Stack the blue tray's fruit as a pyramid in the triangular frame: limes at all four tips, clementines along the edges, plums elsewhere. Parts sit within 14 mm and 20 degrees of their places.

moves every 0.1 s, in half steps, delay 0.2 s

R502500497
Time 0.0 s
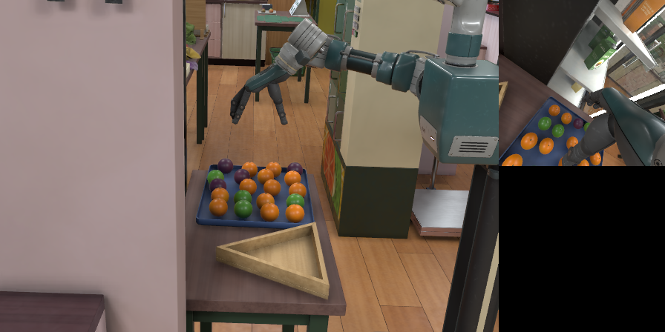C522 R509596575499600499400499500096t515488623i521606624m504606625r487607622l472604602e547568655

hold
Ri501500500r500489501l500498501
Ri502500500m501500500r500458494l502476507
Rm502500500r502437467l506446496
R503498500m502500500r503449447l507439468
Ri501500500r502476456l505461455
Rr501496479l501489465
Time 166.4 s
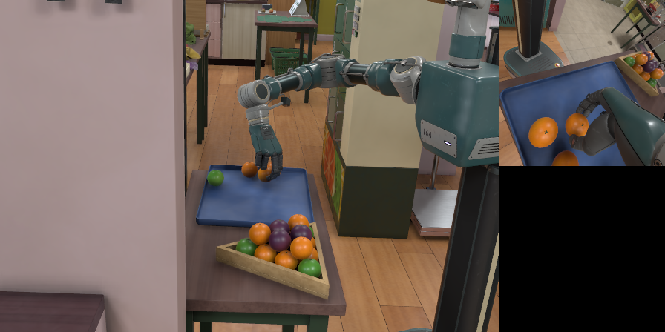C522 R516647620490598518548521415038t515518624i524571625m507572625r490540562l479539556e566589684

R504460407t500512498i499494499l500500498
R503472401r500501498l500501498
R504478400r500501498
R505478398m500494498l500501499
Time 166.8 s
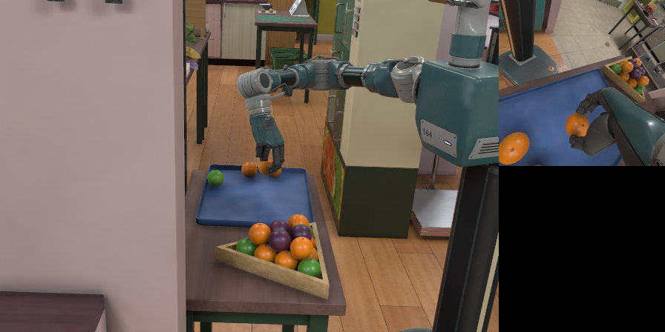C522 R516637605490598518549521415038t515518624i524571625m506572625r490540559l479539553e557591677

R505478398
R504480400r499501499l500501499
R504478400e452504422
R504478400e454496419
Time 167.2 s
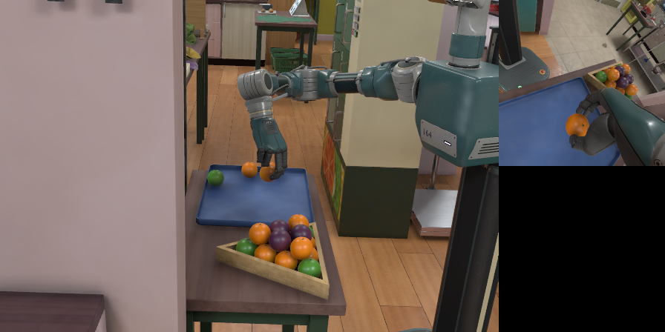C522 R517632583490598518549521415038t515518624i524571625m506572625r490541557l479540552e545596663

R504478400r500502499l500501500
R504480400
R504480400
R505480398
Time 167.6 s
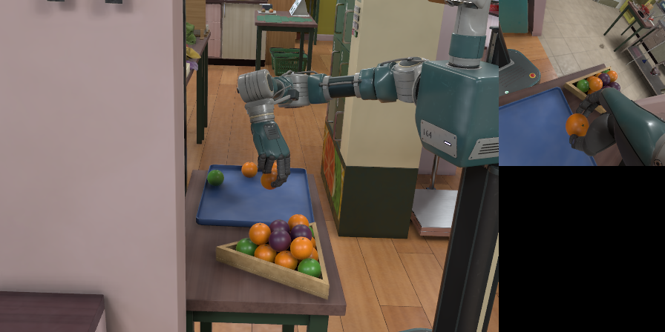C522 R517628561490598518549520415038t515518624i524571625m506572625r490542556l478541551e534597644

R504478400
R504478400
R504482400
R506488401
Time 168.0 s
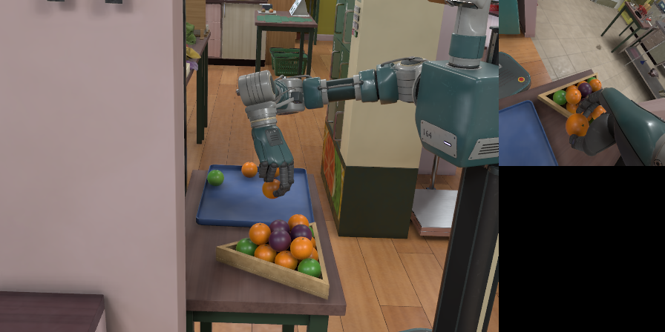C522 R517624539491598518549520415038t515518624i524571625m506572625r490543556l478542551e528595624

R506498421500500503500e501482427
R504510445
R502510474
R502504491
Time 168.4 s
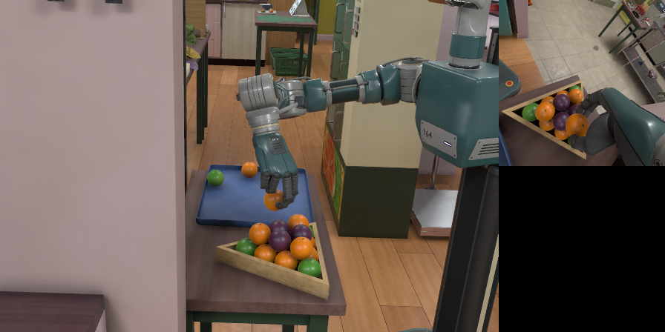C522 R518622518490598519549521415038t515518624i524571625m506572625r490543556l478542551e527592604

hold
hold
R504522498
R506542499
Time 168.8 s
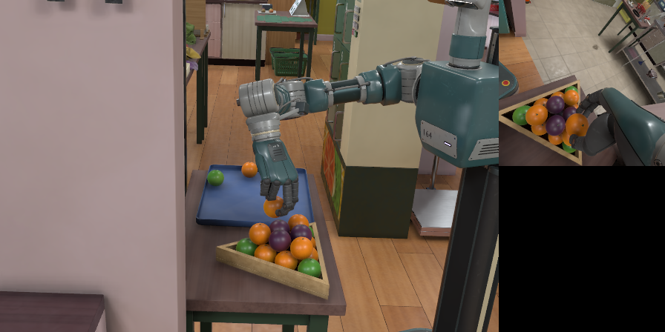C522 R518623515490598518548521415038t515518624i524571625m506572625r490543556l478542551e528592601

R503536500
R503518500
hold
R503502500
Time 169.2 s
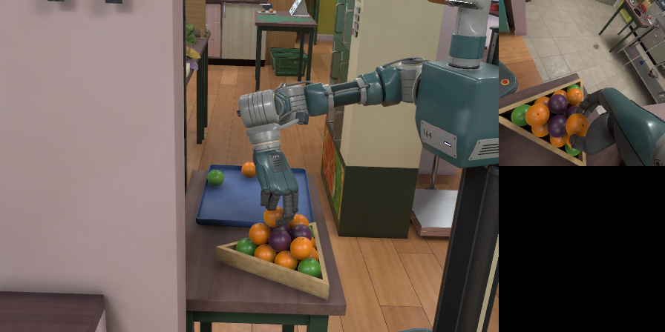C522 R518629515490598518549521415038t515518624i524571625m506572625r490543556l478542551e528595602

hold
hold
Rt500509499i500496500m500495499
Rt500503500i500499500m500498500
Rt500499500i500501500m500501500
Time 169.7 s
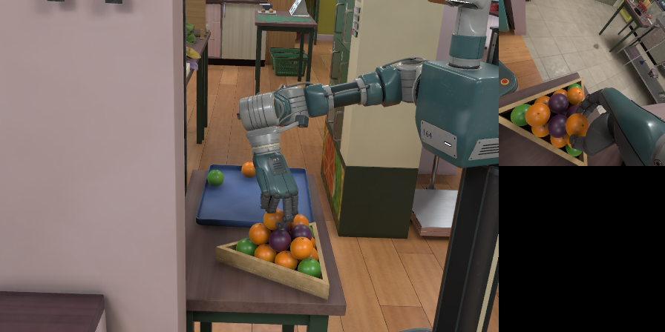C522 R518630515490598518548521415038t515518624i524571625m506571625r490543556l478542551e528596602

Rt500499500i500502500m500501500
Rt500499500i500502500m500502500
Rt500498500i500503500m500503500
Rt500495500i500507500m500507500r500499501l500499501
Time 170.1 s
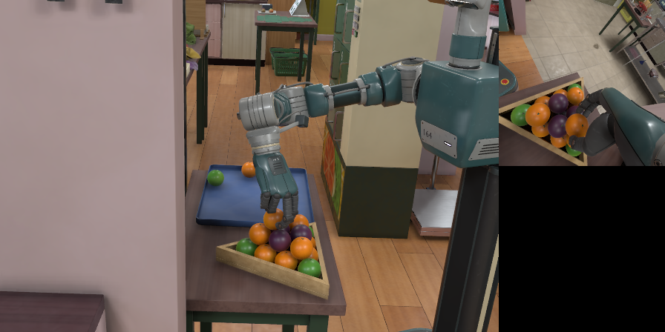C522 R518630515490598518548521415041t515516625i524572626m506573625r490543556l478542551e528596602

Rt500494500i500508500m500507500r500499502l500500503
Rt500497500r500499505l500499504
Rt500500499r500497505l501498506
R504498498t500501500m500501500r500498506
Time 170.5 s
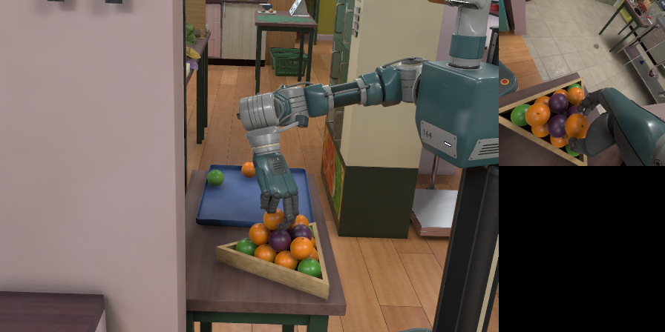C522 R518630515490598518548521415052t515512625i524578626m506579625r490543557l478541552e528596602

R502494497t500501500l500500502
R503486500r500501503l500500502
R502468504r500500502
R503452512r500500502l501499502
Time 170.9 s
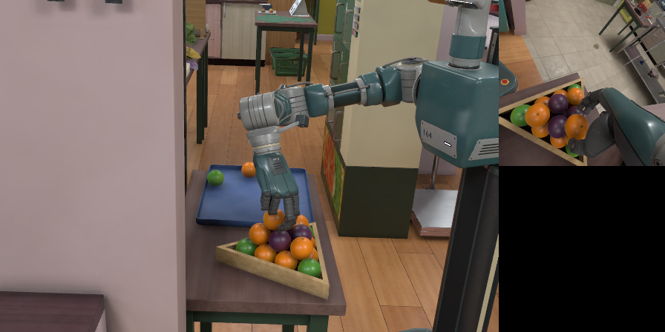C522 R518630515490598518548521415054t515512624i524581626m506581625r490540563l478540558e528595602

R504448541
R505456572
R506480593
R506504600e504508596
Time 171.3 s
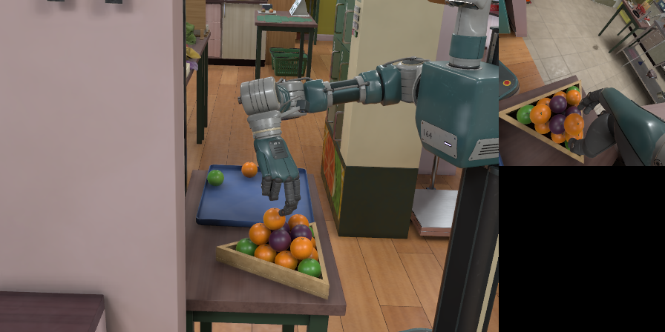C522 R518622517490598518549521415054t515512624i524581626m506581625r490540566l479539560e527592605

R507516602
R507520602
R506522600
R506520600
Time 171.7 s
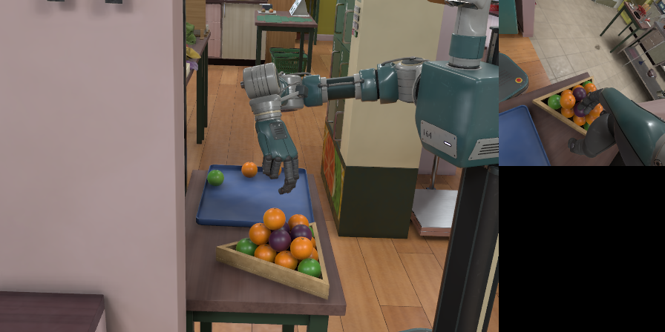C522 R519620541489598518548521415054t515512624i524581626m506581625r490540566l479539560e528593626

R507520599
R509520600
R506520600501500498500
R506520600
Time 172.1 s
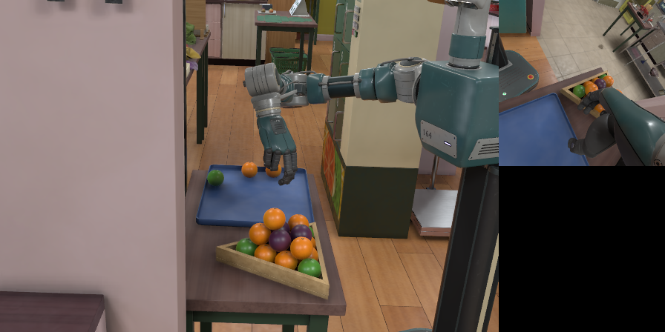C522 R520624560489598518548521415054t515512624i524581626m506581625r490540566l479539560e535596647

R506520600e558482585
R507520602
R507520602500500500500
R506520600
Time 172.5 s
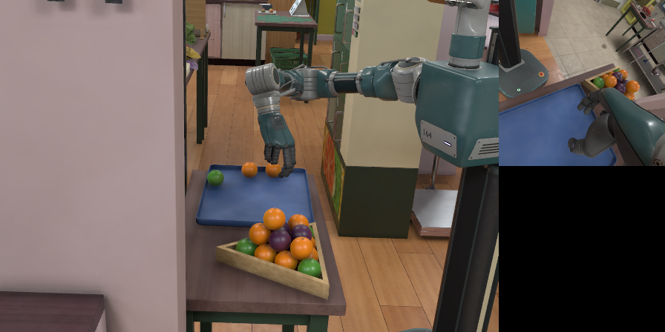C522 R521629586489598518549521415054t515512624i524581626m506581625r490540566l479539560e547595666

R506520600
R506520600
R506520600
R507522596
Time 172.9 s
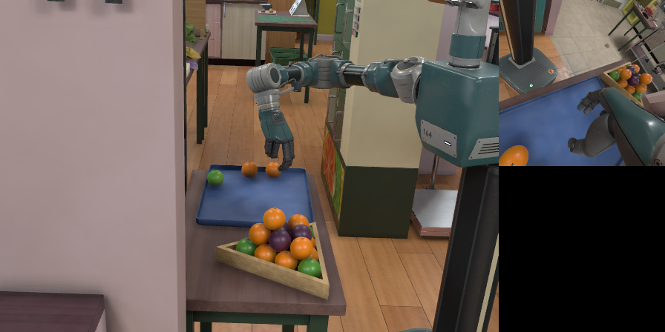C522 R522634608489598518549521415054t515512624i524581626m506581625r490540566l479539560e562588681

R504524579
R504522556
R504512528
R502504507
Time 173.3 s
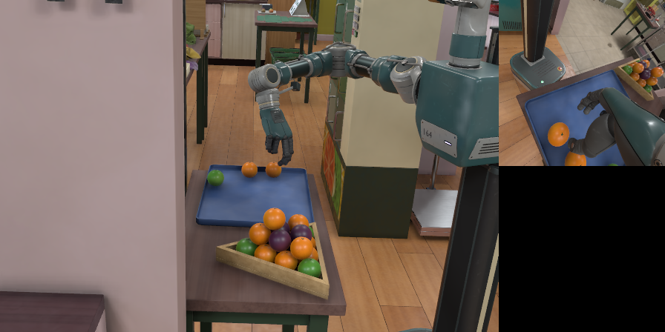C522 R523639627489598518549521415054t515512624i524581626m506581625r490540566l479539560e575580690

R501500498
hold
R503502500t500503500i500497500m500497500
R500526503t500505500i500495500m500495500
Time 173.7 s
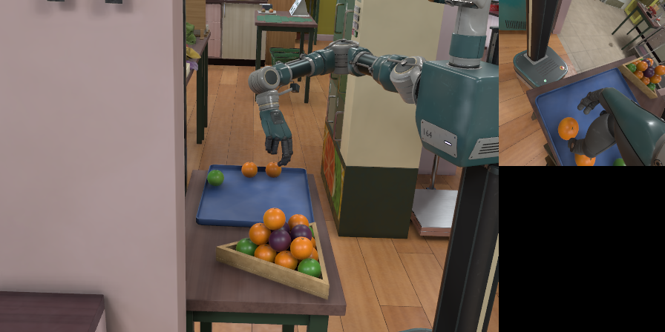C522 R523641633489598518549521415054t515512624i524581626m506581625r490540566l479539560e577579691

R497548508t500505500m500495500
R495546506t500505500i500494500m500495500
R498528503500500500500t500504500i500494500m500495500
R502512501t500504500i500493500m500495500
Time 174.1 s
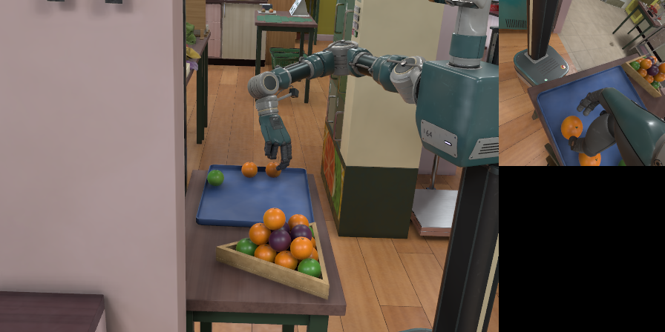C522 R522647633490598518549521415046t515516624i524577626m506577625r490540566l479539560e577580690

Rt500499500i499499500m500495500
Rt500504499i499497499m500499499l500500499
Rt501509499i499496499m500498499r500500498l500500498
Rt501514498i500494499m500497499r500500497l501500497
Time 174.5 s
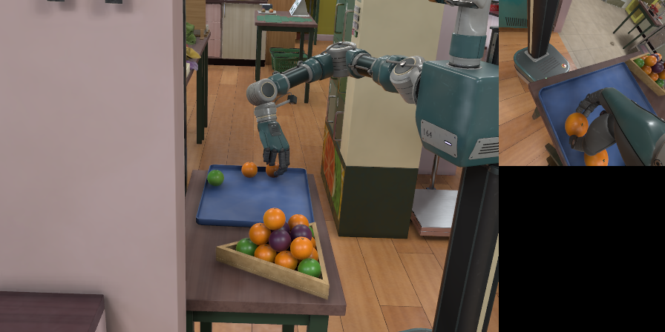C522 R522651634490598518549521415040t515517625i524572626m506573626r490540566l479539560e576581690

Rm500496499
R501494498i499493499m500495499r500500497l501501497
R501486498r500500497
R503468490l500500498
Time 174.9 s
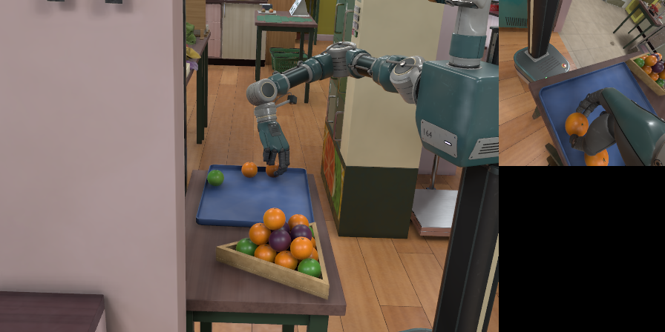C522 R522651634490598518549521415038t515519624i524572626m506572625r490540563l479539557e576581690

R504452475r500500497l500500498
R504446445
R506450416r500501497l500501498
R507460399
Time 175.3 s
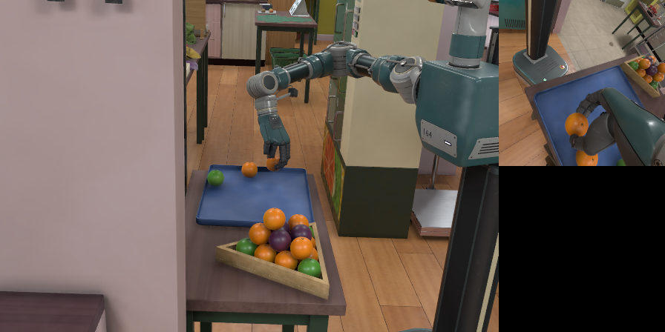C522 R522645632490598518549521415038t515519624i524572626m506572625r490540560l479540555e576580690

R508472392e439534461
R509478391r499501498l500501498
R509478393
R509480393
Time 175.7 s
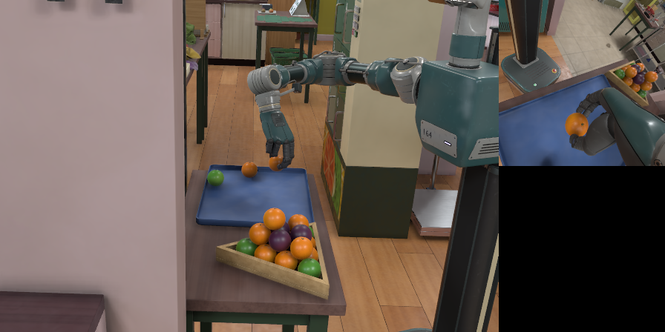C522 R523635609490598518549521415038t515519624i524572626m506572625r490541558l479541552e565587683

R508480392r500502499
R509480391
R509478391
R509478393
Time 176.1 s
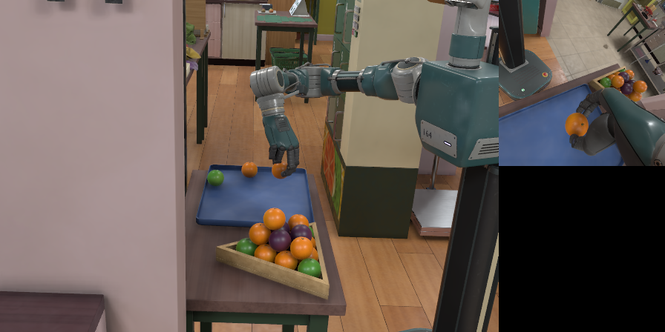C522 R524631585490598518549521415038t515519624i524572626m506572625r490543556l478542551e550595669

R509478393e450502411
R510480392e455496407
R508480392
R509480393
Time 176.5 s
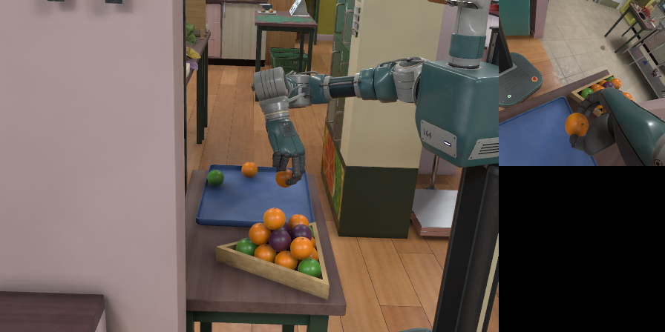C522 R526627562490598518549521415038t515519624i524572626m506572625r490543556l478542551e537597649

R509478393
R510482392
R508486395
R508500415
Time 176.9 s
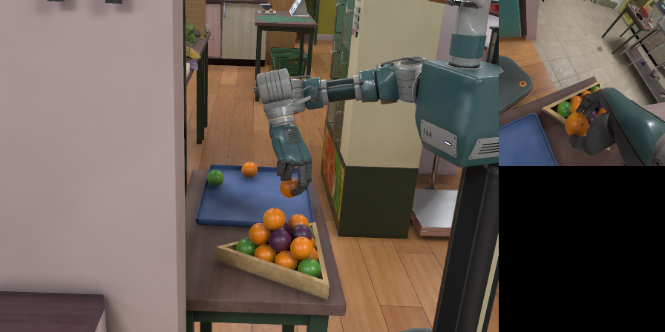C522 R527622538490598518549521415038t515519624i524572626m506572625r490543556l478542551e529596627

R505512441
R505510471499500502500
hold
hold
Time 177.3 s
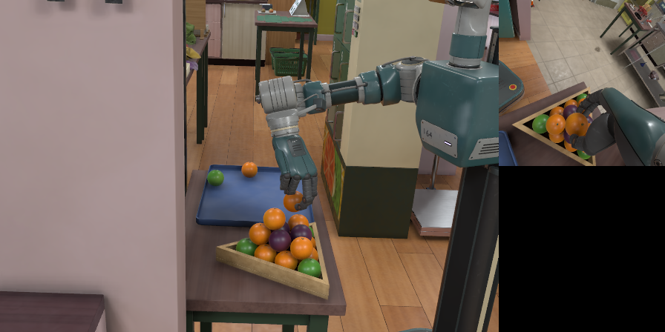C522 R528623522491598518549521415038t515519624i524572626m506572625r490543556l478542551e528595609

hold
R501500498
R501512498
R502532497
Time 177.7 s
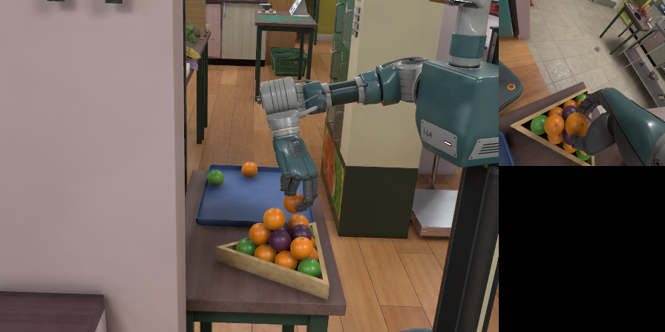C522 R528623521490598518549520415038t515519624i524572626m506572625r490543556l478542551e528595609

R501540498
R501528498e502510504
R503512500e499498502
hold
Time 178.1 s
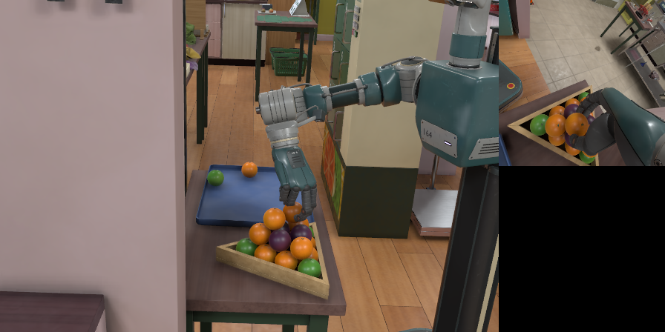C522 R528629521490598518549520415038t515519624i524572626m506572625r490543556l478542551e528598609

R503500500
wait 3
Rt500509499i500495499m500496499
Rt500503500i500498500m500499500
R504500498t500499500i500501500m500501500
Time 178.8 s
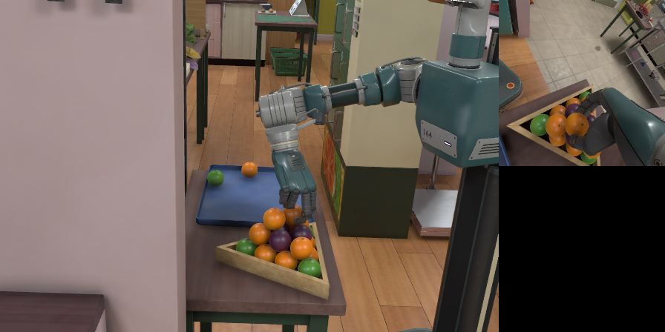C522 R528630521490598518549520415038t515519624i524572626m506572625r490543556l478542551e528598610

Rt500499500i500502500m500502500
Rt500499500i500502500m500502500
Rt500498500i500503500m500503500
Rt500495500i500507500m500506500r500499501l500499501
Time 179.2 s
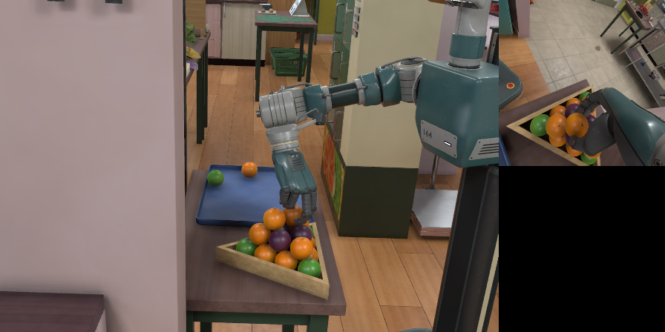C522 R528630521490598518549520415042t515517625i524573626m506573625r490543556l478542551e528598610

Rt501493500i500508500m500507500r500499502
R501500498t501496500i500505500r500498506l501498505
Rt501500500r500499504l501499504
Rr500499507
